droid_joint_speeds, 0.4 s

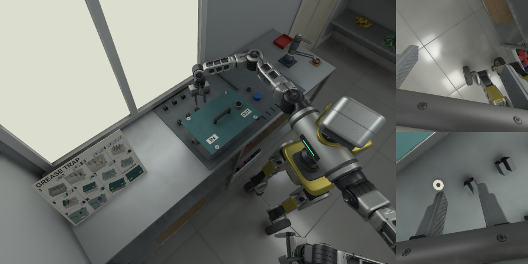R joints 81 89 -93 77 103 -81 -103, 349 -559 117, 0 19 -98, 100 -1 0, 42. L joints -14 112 20 124 110 -65 14, 381 291 263, 24 -19 -95, -43 -90 7, 110. Torso joints 469. Base. Camera 687 235 1219, -20 -47 -86, -93 36 1

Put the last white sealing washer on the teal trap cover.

[-0.32, 0.09, -0.22, 0.10, 0.10, 0.36, -0.87, 0.62, 0.01, -0.01, 0.00, 0.00, 0.00, 0.00, 0.00, 0.00, 0.000, 0.000, 0.000, 0.000]
